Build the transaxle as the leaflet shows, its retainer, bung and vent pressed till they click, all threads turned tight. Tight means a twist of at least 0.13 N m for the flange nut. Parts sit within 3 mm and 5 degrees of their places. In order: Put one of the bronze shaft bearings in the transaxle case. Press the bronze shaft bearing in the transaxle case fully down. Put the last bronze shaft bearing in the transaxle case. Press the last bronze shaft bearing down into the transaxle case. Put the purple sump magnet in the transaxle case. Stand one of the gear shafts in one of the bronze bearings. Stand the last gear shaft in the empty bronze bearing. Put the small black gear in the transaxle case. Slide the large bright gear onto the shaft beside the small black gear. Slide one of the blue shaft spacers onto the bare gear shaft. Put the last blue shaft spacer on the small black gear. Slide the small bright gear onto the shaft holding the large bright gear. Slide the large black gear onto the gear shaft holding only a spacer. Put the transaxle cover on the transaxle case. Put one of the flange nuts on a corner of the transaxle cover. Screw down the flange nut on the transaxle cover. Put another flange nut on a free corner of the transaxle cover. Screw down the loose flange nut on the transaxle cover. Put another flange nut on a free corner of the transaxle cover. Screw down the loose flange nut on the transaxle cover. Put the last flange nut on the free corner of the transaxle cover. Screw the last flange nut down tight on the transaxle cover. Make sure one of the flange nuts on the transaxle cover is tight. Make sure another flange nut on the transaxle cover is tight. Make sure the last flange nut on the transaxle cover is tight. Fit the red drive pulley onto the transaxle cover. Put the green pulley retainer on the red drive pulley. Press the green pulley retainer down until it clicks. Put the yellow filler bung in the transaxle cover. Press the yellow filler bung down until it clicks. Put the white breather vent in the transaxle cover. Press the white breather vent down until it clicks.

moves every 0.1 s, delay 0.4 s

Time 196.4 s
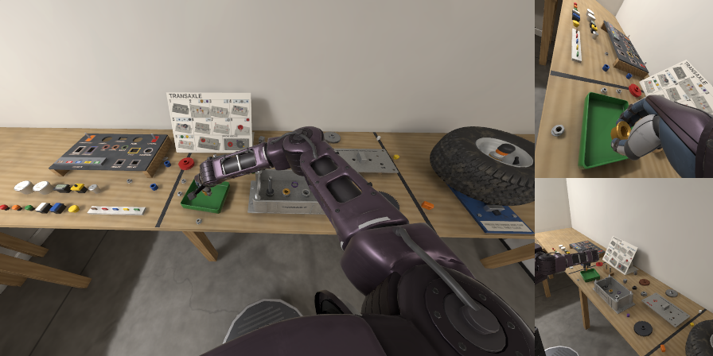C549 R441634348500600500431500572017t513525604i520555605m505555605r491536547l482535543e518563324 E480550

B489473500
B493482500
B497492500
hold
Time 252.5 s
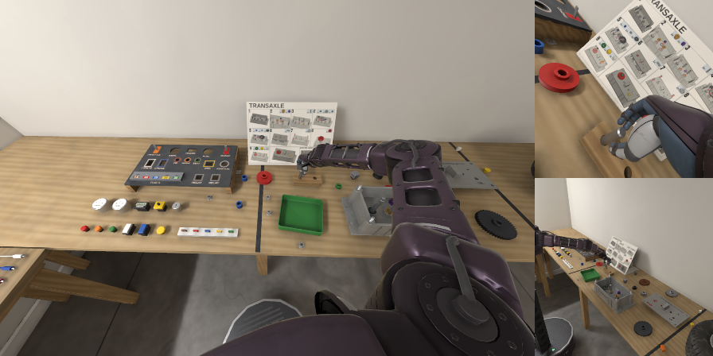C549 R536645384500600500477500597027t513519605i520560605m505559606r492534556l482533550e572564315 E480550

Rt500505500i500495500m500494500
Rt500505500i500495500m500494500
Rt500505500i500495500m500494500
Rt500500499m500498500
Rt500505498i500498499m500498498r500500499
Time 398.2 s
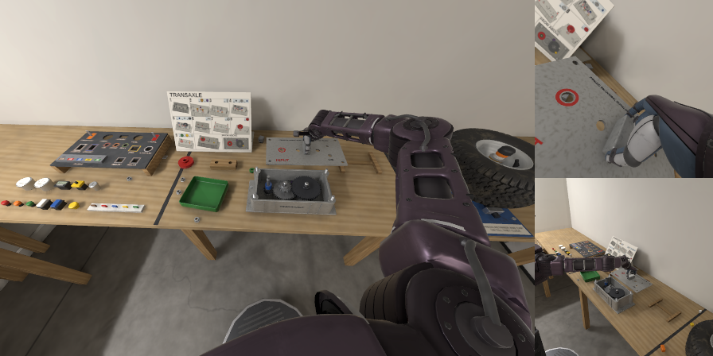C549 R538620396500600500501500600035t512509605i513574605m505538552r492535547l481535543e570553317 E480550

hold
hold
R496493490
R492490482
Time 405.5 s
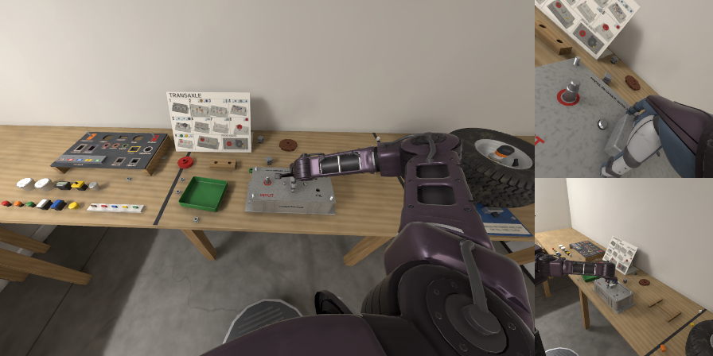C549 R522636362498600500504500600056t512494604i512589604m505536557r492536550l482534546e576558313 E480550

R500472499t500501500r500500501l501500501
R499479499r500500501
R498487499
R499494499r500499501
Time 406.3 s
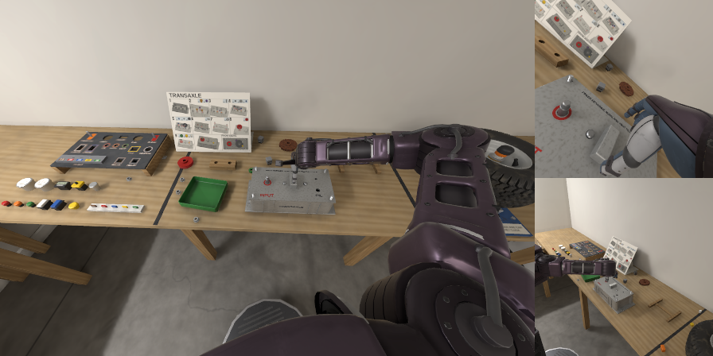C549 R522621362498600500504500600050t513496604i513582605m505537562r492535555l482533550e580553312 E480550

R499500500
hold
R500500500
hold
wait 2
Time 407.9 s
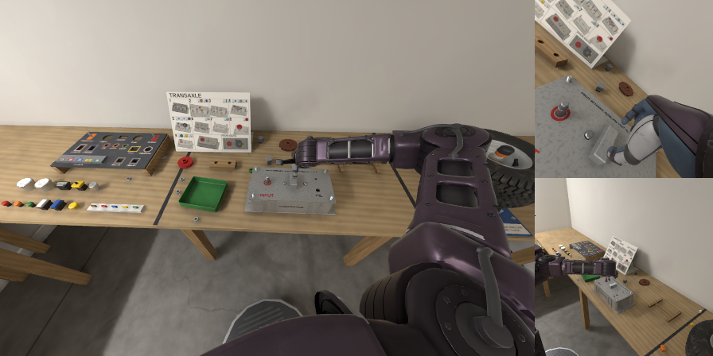C549 R522621363498600500504500600024t513514604i513565606m505537562r492534555l482533550e580553311 E480550

Ri499509501
hold
hold
Rt500499500 B501501500
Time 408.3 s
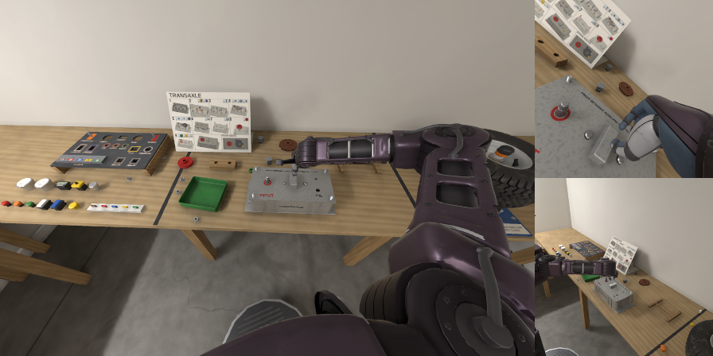C549 R522621363498600500504500600008t513524603i514553604m505536562r492534555l482533549e580553311 E480550

B506506500
B512512500
R496500500 B519519500
B525525500
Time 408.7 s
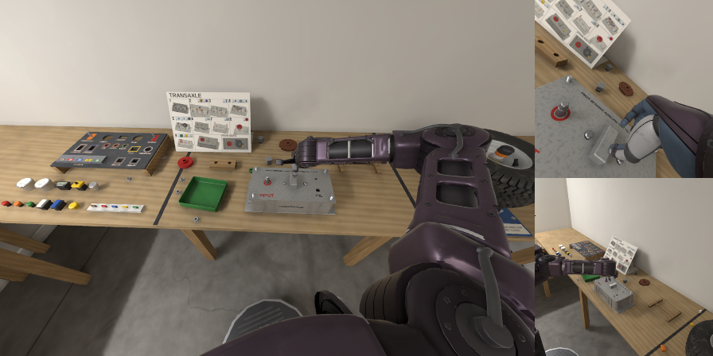C549 R522621363498600500504500600020t512517605i513562605m505536562r492534555l482533550e580553311 E480550

B530531499
B534535499
B539539499
B543543499
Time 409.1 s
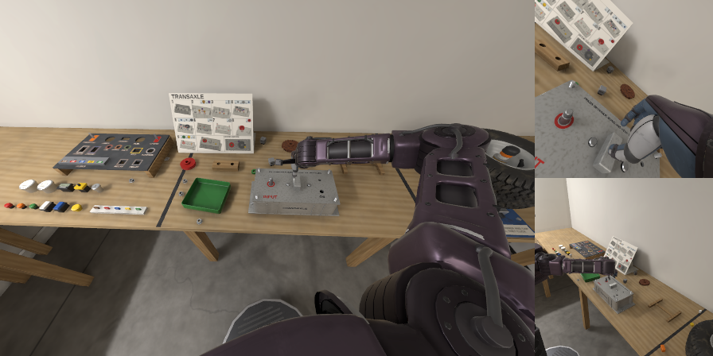C549 R522621363497600500504500600020t512516605i513562605m505536562r492534555l482533550e578553312 E480550

B546546499
B549549499
B549550499
B549550500
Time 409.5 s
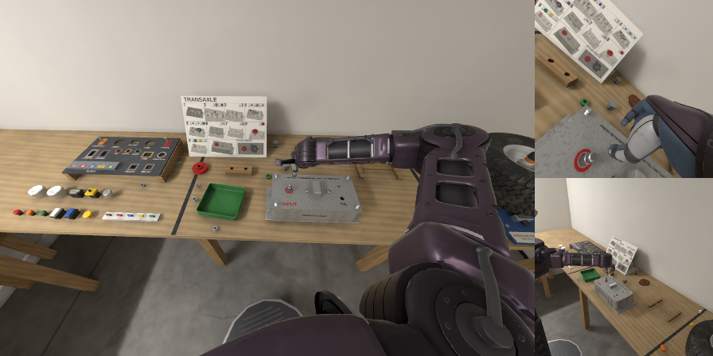C549 R522621363497600500504500600020t512516605i513562605m505536562r492534555l482533550e579553312 E480550

B548549500
B548548499
B545545499
B543543499
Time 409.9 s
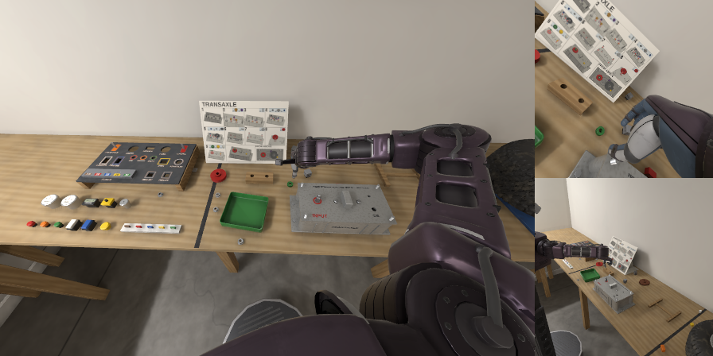C549 R522621362498600500504500600020t512516605i513562605m505536562r492534555l482533550e580553311 E480550

B538539499
B533534499
B529529500
B523523500
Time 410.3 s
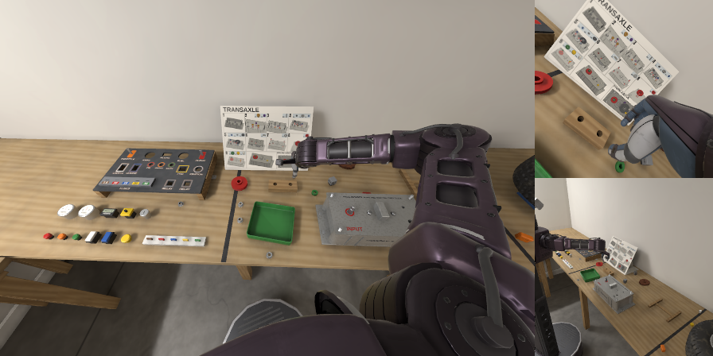C549 R522621363498600500504500600020t512516605i513562605m505536562r492534555l482533550e580553311 E480550

B517517500
B511511499
B505505500
hold
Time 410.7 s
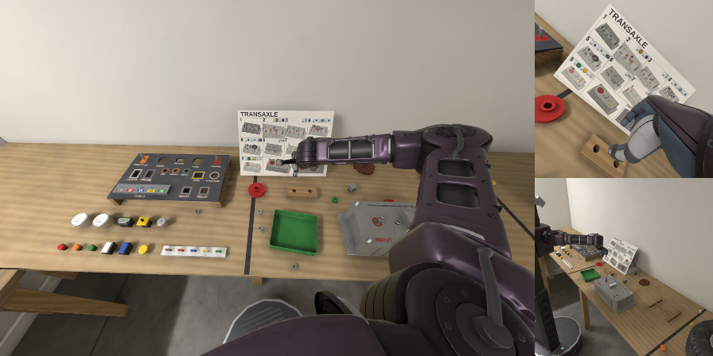C549 R523621362498600500504500600020t512516605i513562605m505536562r492534555l482533550e581552311 E480550

hold
hold
hold
hold
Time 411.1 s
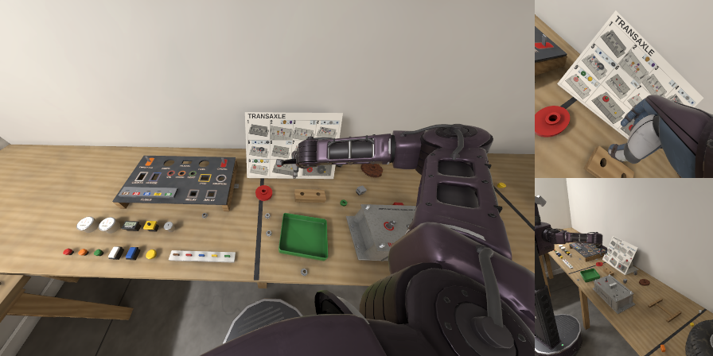C549 R523621362498600500504500600020t512516605i513562605m505536562r492534555l482533550e581552311 E480550

hold
hold
hold
R492502496501496499500
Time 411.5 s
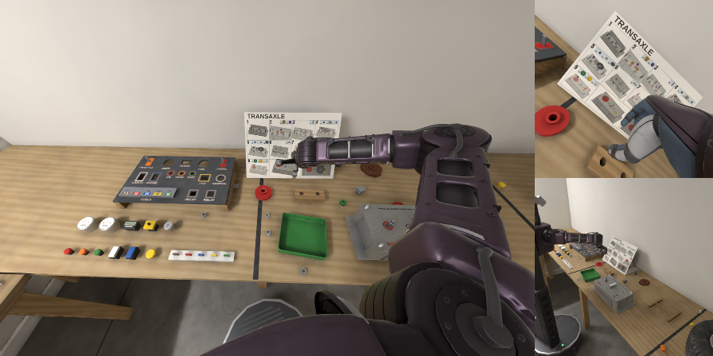C549 R522621363498600500504500600020t512516605i513562605m505536562r492534555l482533550e580553312 E480550

R482504494502492498500
R473507491503488497500
R467509489504485496500
R464510487504483495500
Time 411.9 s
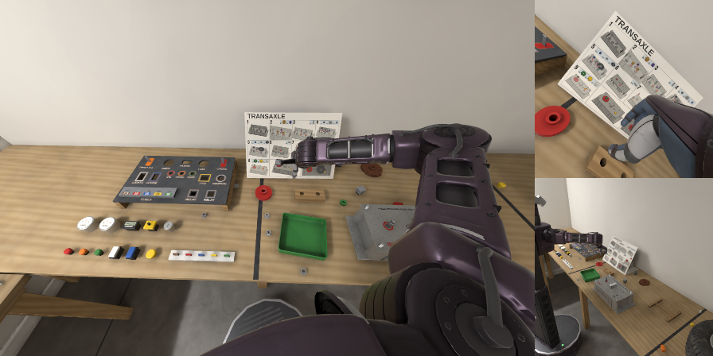C549 R522621363498600500504500600020t512516605i513562605m505536562r492534555l482533550e580553311 E480550

R463510486504482495500e479505512
R463510487505482496500e477503512
R463510488505482496500e476505511
R464510487504482496500
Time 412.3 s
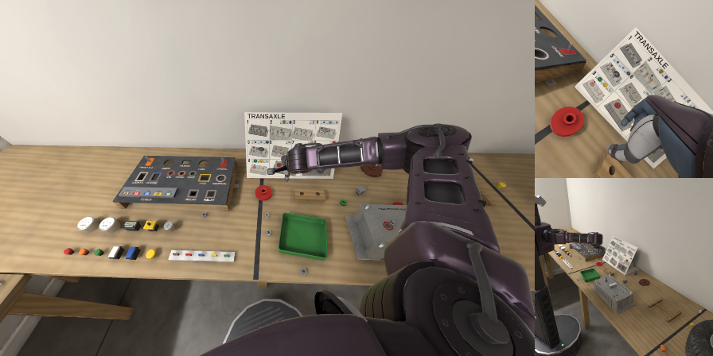C549 R513624360501600504488496599020t512516605i513562605m505536562r492534555l482533550e575555315 E480550

R463511487504482495500
R464510487504483495500
R464510487504483496500
R464511486504482496500e473506506
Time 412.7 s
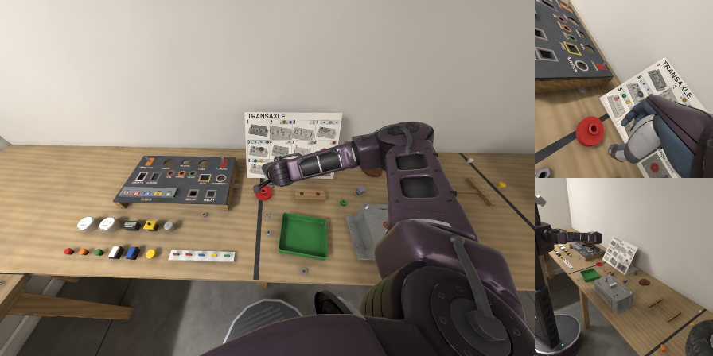C549 R497628355506599512462492592020t512516605i513562605m505536562r492534555l482533550e565557320 E480550

R463510486505482496500e469504506
R463510487505482496500e468503505
R464510487505482495500
R464510487504482495500
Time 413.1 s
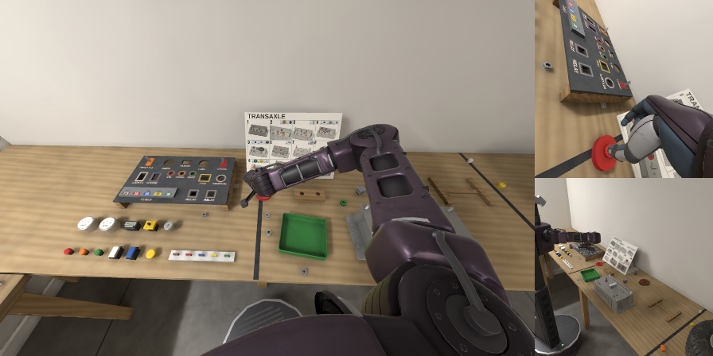C549 R482633350509598519439490579020t512516605i513562605m505536562r492534555l482533550e553561323 E480550

R464510487504482496500
R464510487504482496500
R465510487504483496500e467503497
R464511486504483496500e465503495
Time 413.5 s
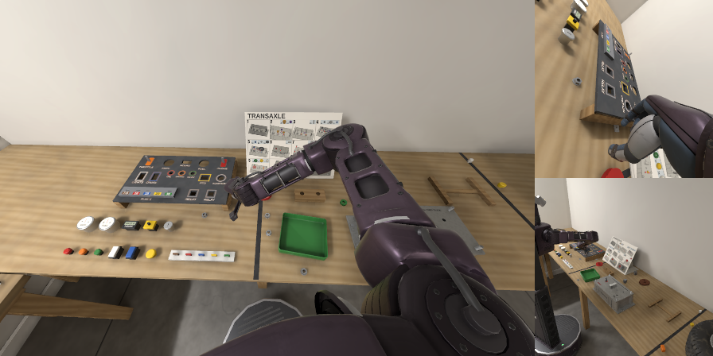C549 R467637345510595529420490559020t512516605i513562605m505536562r492534555l482533550e540562325 E480550

R464510487505482496500e470506494
R468510488504483496500e477513493
R471509489504486496500e482515492
R477508491503489497500e486516492
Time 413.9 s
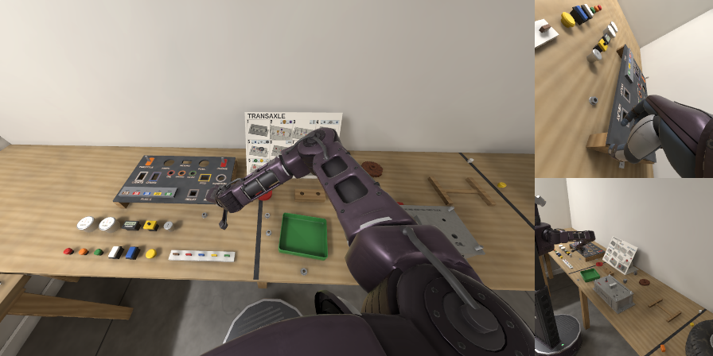C549 R452642340507593536407493536020t512516605i513562605m505536562r492534555l482533550e526565325 E480550

R481508492502491498500e489515492
R489509495501494499500
R495510497
R499507499
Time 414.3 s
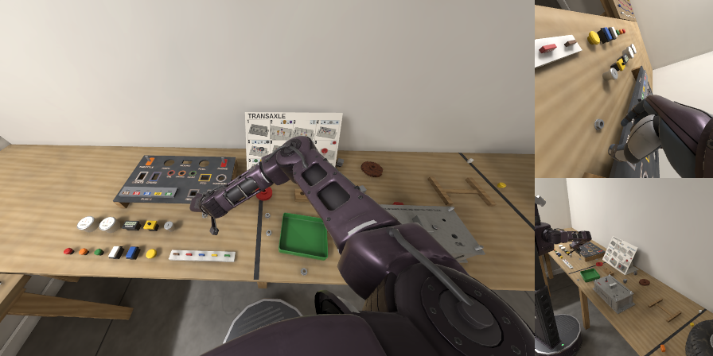C549 R438646335504590543401498512020t512516605i513562605m505536562r492534555l482533550e515569322 E480550

R500504499
R500501500501500500500
hold
hold
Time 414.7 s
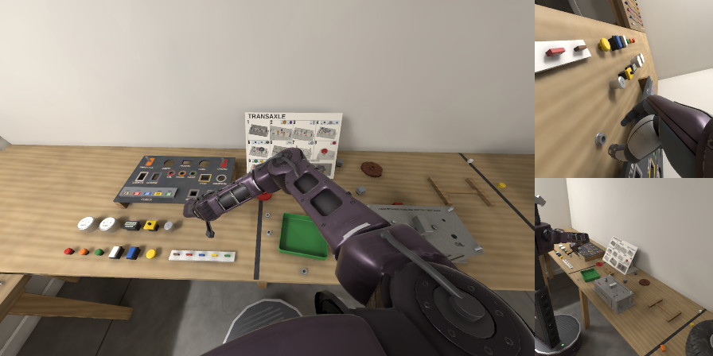C549 R433651334501589545400500503020t512516605i513562605m505536562r492534555l482533550e511574319 E480550

hold
hold
hold
hold
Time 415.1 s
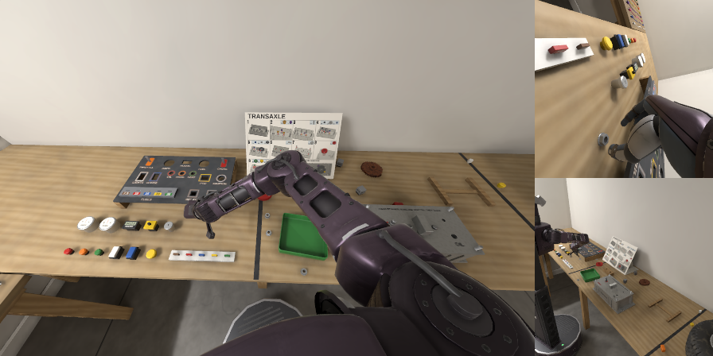C549 R433652334501589546400500502020t512516605i513562605m505536562r492534555l482533550e511575319 E480550

R500507502
R499515506
R499518507
R499516507
R500513505
R500510504
R500506502
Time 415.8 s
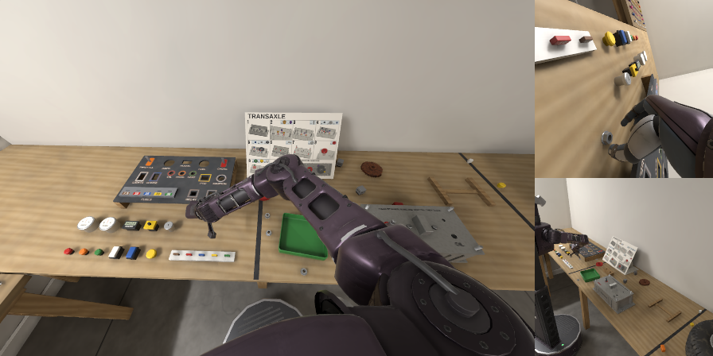C549 R433655335501589546400500503020t512516605i513562605m505536562r492534555l482533550e511577318 E480550

R500503501
R499501500
hold
hold
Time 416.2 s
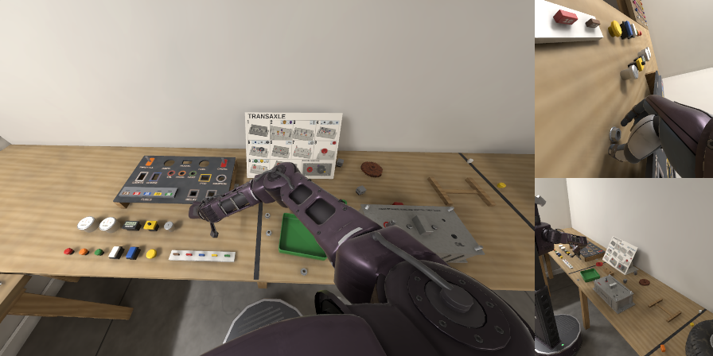C549 R433661338501589546400500502020t512516605i513562605m505536562r492534555l482533550e509581315 E480550

R500500499
Rt500506500i500495500
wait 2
Rt500505500i500495500
Rt500504500i500495500
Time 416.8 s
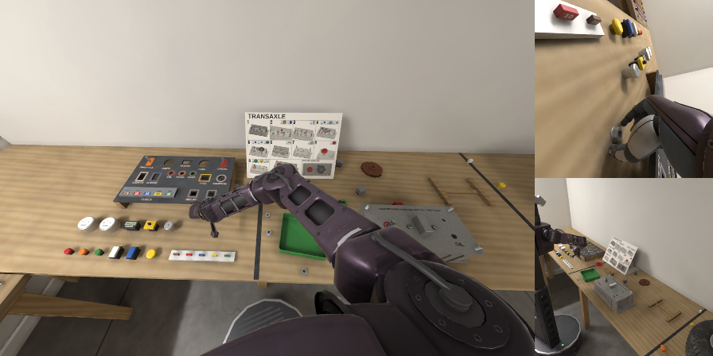C549 R433662339501589546400500502020t512516605i513562605m505536562r492534555l482533550e509582315 E480550

Rt500504500i500495500
Rt500505500i500495500
Rt500505500i500495500
Rt500503499i500497499
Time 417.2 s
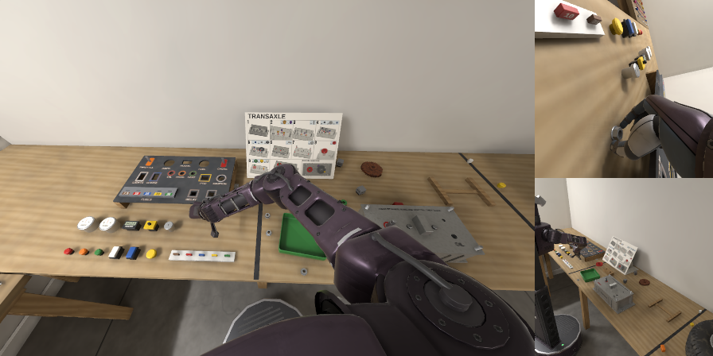C549 R433662339501589546400500502011t512523605i513557605m505536562r492534555l482533550e509582315 E480550

Rt501507497i501492497m500500499r500500499l500500499
Rt501512496i502488496m500500497r500500497l501500498
hold
Rt501512496m500500497l501501498
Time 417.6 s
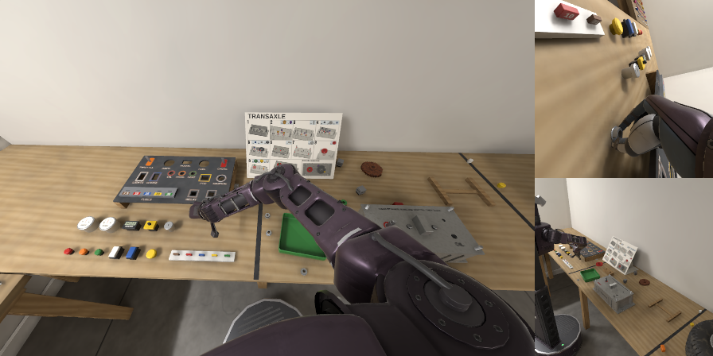C549 R433662339501589546400500502006t512526605i513553606m505536562r492534555l482533550e509582315 E480550

Rm500500497r500500498l501500498
Ri502488496r500500498
Rm500500497r500500498l500500498
hold
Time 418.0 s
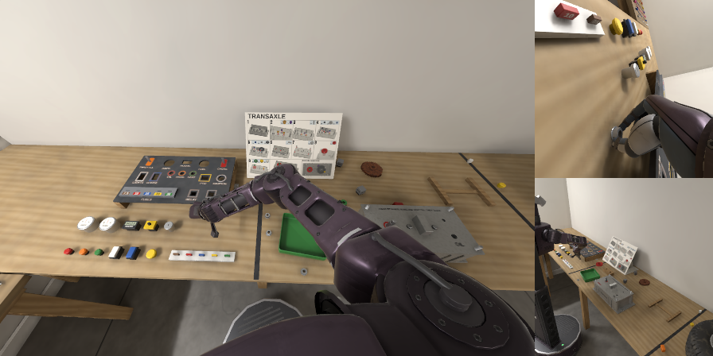C549 R433662339501589546400500502005t512527604i513552605m505537560r492534553l482533548e509582315 E480550

R500499498m500500498r500500498l500500498
R502499491m500500498r500500498l500500498
R504499484
R505500482
R505500483m500501498r500501499l500501499
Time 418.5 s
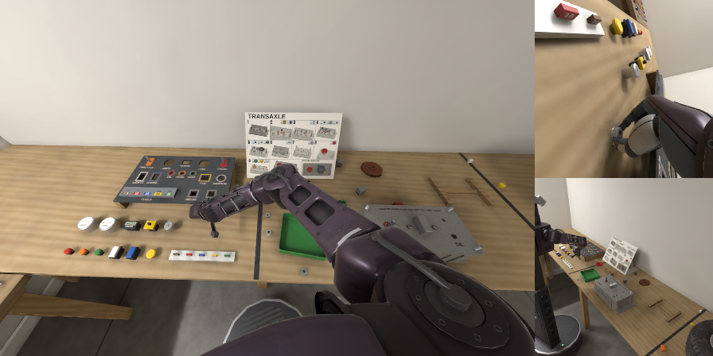C549 R433662339501589546400500502004t513527604i513552605m506537556r492534550l482533546e509582315 E480550

R503500487
R502499492
R501500495
Rr499501499l500501500
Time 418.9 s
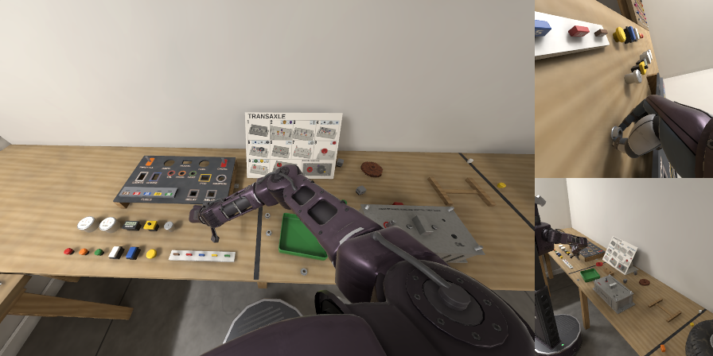C549 R434662334501589546400500502004t513527604i513552605m506537554r492533549l482533544e511583315 E480550

hold
hold
Rt501506498i501494498
Rt500501500i500499500r501499500l500499500
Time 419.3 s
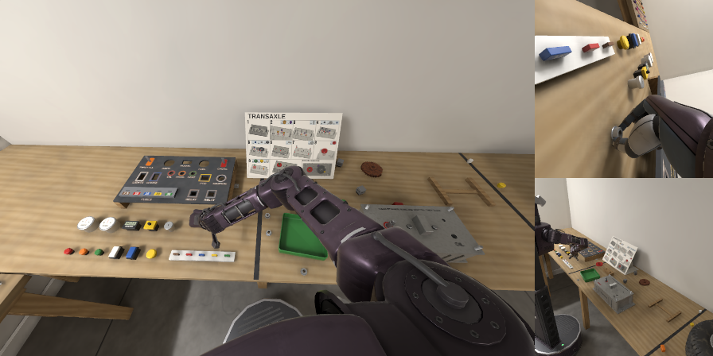C549 R435662330501589546400500502005t513527604i513552605m506538552r492534548l482534543e513584315 E480550

Rt500498500i500502500
Rt500496500i500504500
Rt500490500i500510500m500500502r500500502l500500501
Ri500509500m500497504r499501504l501498502
Rt500494500i500506500m500498506r499499504l501499504
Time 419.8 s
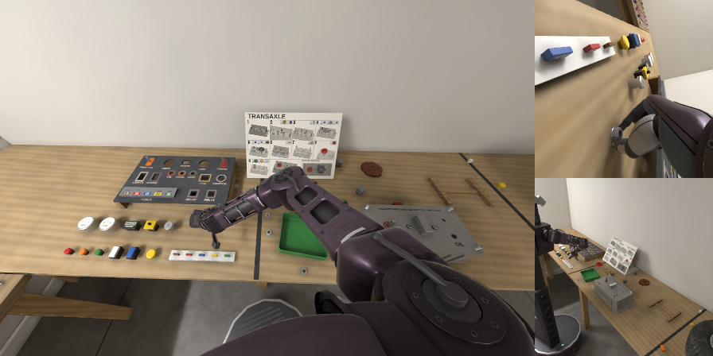C549 R435662330501589546400500502006t513526604i513553606m506538552r492535547l482534543e513584315 E480550

Rt500498500m500499506r500500502
Rm500501505r500498503l500500502
Rm500501504l500500501
R500494499r500499502l500500501
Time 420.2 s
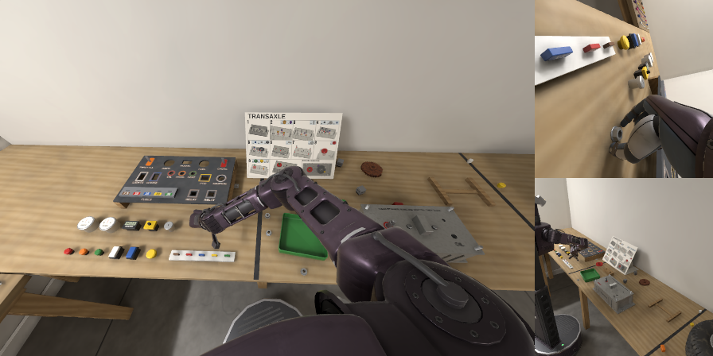C549 R435662330501589546400500502019t512517604i513562606m506536555r492535550l482533545e513584315 E480550

R500485499r500500501l500500501e500486507
R499477499i500499500r500501501l500500501
R499474499l500500501
R500476499r500501501l501500501
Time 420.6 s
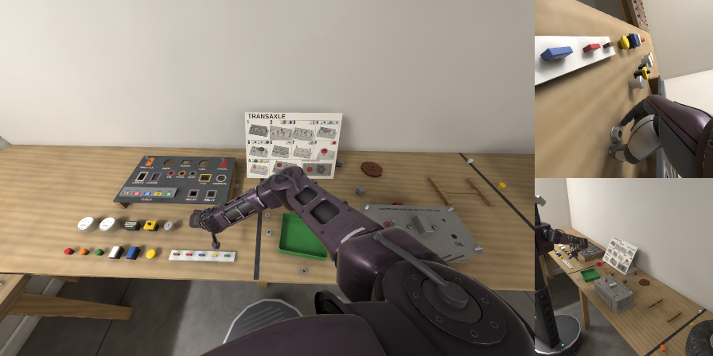C549 R435662330501589546400500502020t512516604i513563606m506536562r492533553l482533547e513584315 E480550

R500481499l501500501
R500488499r500500501l500500501
Rr500500501l500500501
R499498499
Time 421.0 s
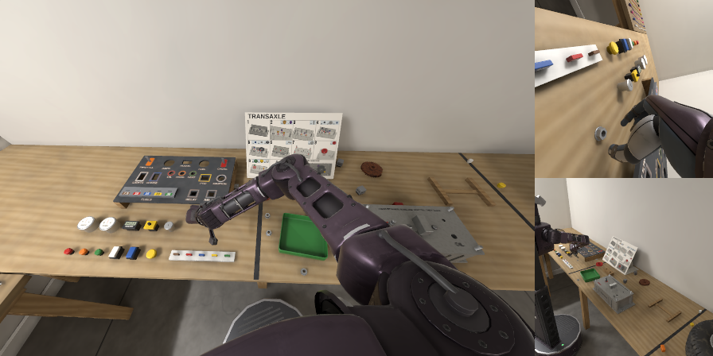C549 R435652330501589546400500502020t512516604i513562606m506537562r492533554l482533549e514578318 E480550

hold
hold
Rt500499500i499502500
R500500499t500494501i499508501
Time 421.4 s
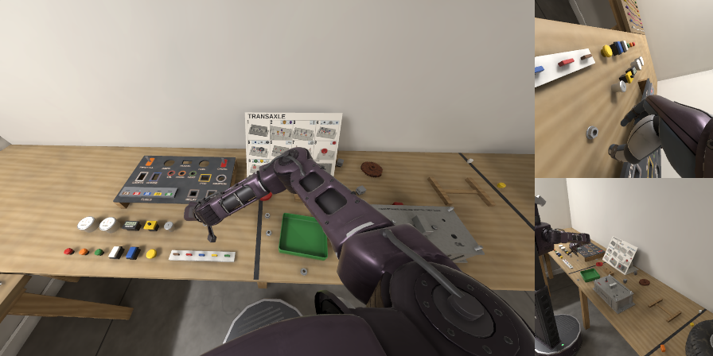C549 R435648330501589546400500502020t512516604i513562606m506537562r492534556l482533550e515574320 E480550

Rt500484501i500518500
Rt500478500i500522499
Rt501479498i501519497
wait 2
Ri500501500
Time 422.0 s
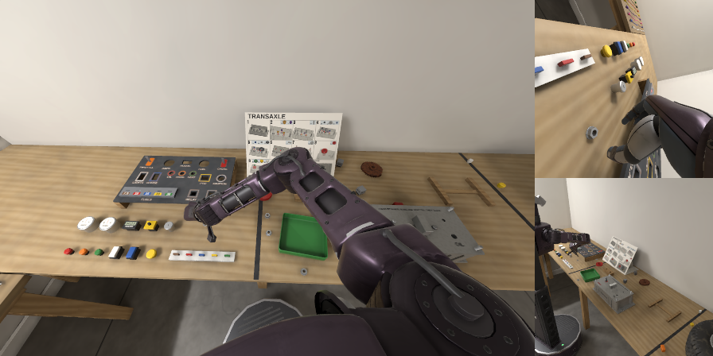C549 R435648330501589546400500502031t512510605i512571606m506537562r492534556l482533550e515574320 E480550

hold
R499499499498501500500t500508501i500490499
R499499500495503501500t500512497i500488497
R499498501491505502500t500512494i500488493
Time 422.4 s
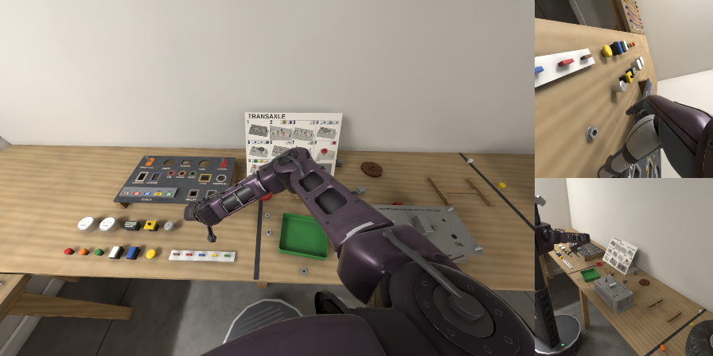C549 R435648330501589546400500502060t513490603i513589604m506537562r492534556l482533550e515574320 E480550

R500498501487507502500t499512488i500488488
R501498501485508502500t500511489i500489491
R500498501484509502500t501511492i501490494
R500497502484509503500t500501499i500501500
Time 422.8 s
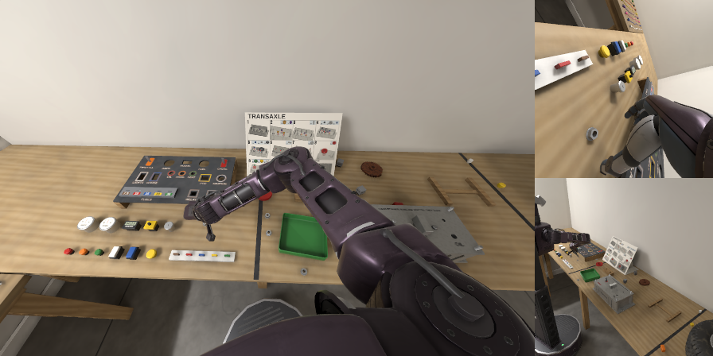C549 R435648330502591541400499505045t513499603i513578602m506537562r492534556l482533550e515574320 E480550

R500498501485508503500t500506498i501495498m500500498r500500498l500500499e499490503
R500500501488506502500t499501499i500498499m499500500r500500499l501500500
R500501501490505501500t500505498i501494498m500500499l500500499
R500504500493504501500t501505499i501495499m500500497r500500498l500500498
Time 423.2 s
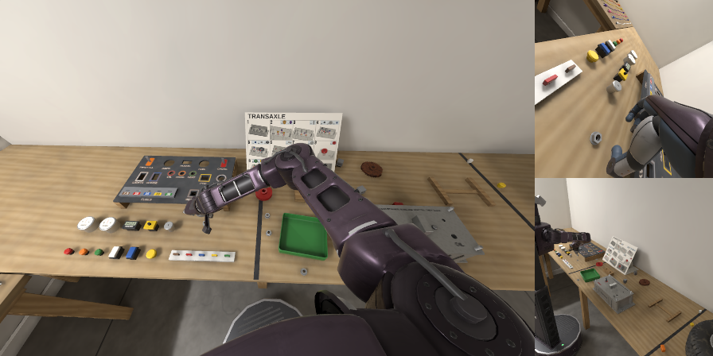C549 R435648330502598519402499518025t514513591i513565592m506537562r492534556l482533550e515572321 E480550

R500506499496503501500t500499500i500500501m500500501r500500501l500500501
R499507498t500501500i500498500m500500501r500501500l500500501
R499506499t500499501i499503501m500500503r500500502
Rm500500501
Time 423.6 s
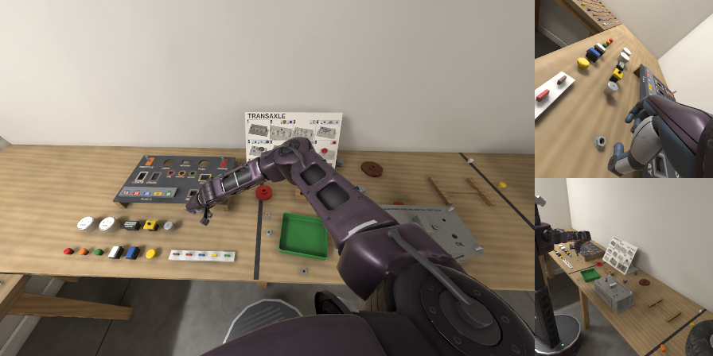C549 R436648331501600502404500527020t513516590i514561590m505537561r492534555l482533549e515568322 E480550

R500501499
hold
hold
hold
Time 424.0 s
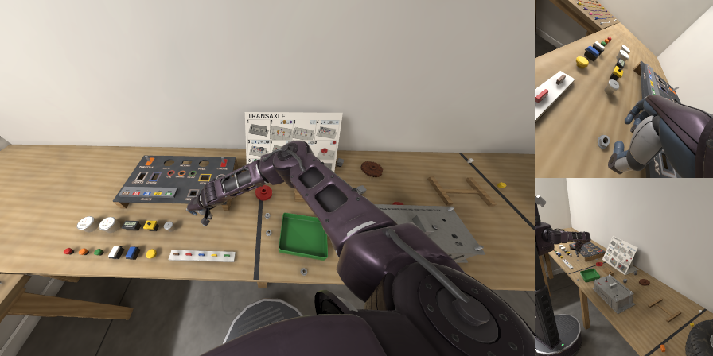C549 R435650330500600499404500529019t513517590i514561591m505537562r492534555l482533550e514570321 E480550

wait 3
R500503498500496499500e498501499
R499506499500492499500e495501498
R499509499500489500500e494502497
R499510499500487500500e495506496
R499511500501486500500e500514494
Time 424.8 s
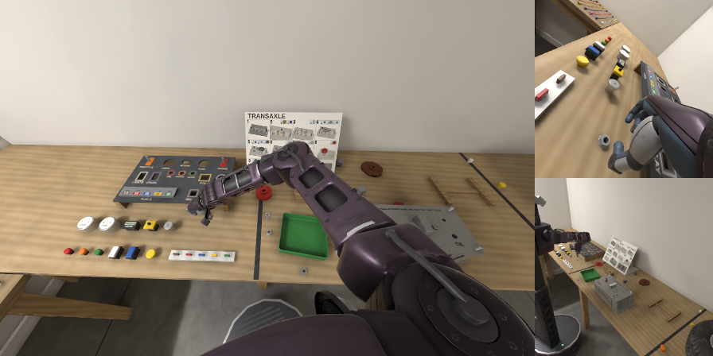C549 R436651330500600500404500528020t514517591i514562591m505536562r492533556l482533550e514571321 E480550

R499512500501487501500e501521493
R500514499500489500500
R500516499500492500500
R499516498500495500500
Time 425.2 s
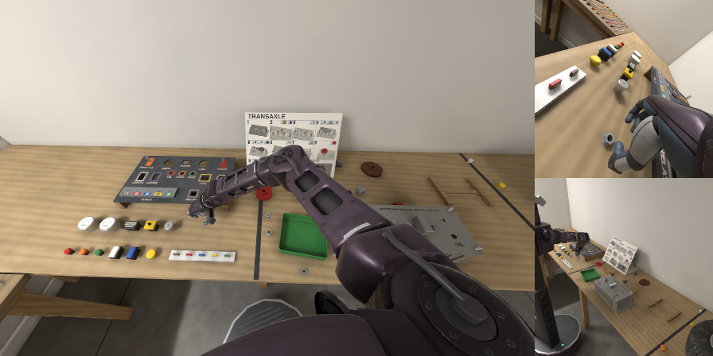C549 R435655330501600499401501511020t514517591i514562591m505536562r492533556l482533550e512572320 E480550

R499514499
R500509499
R500505499
R500502499
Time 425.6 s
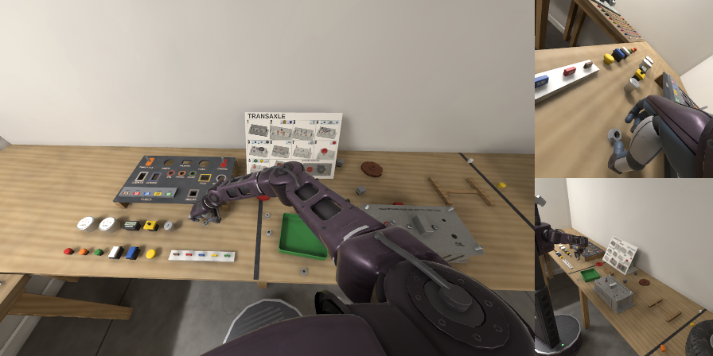C549 R435661331500600499400500498020t514517591i514562591m505536562r492533556l482533550e512581316 E480550

hold
hold
hold
Rt501505500i501495500
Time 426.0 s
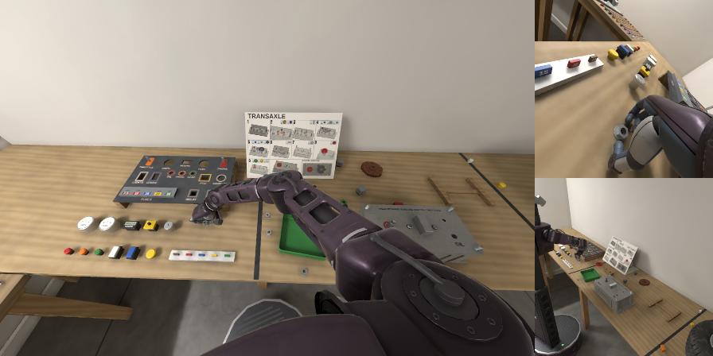C549 R435665331500600499400500497020t514517591i514562591m505536562r492533556l482533550e511586313 E480550

hold
Ri501495500
Ri500495500
Ri500495500
Rt500502499i500495500
Rt500503499i501495500
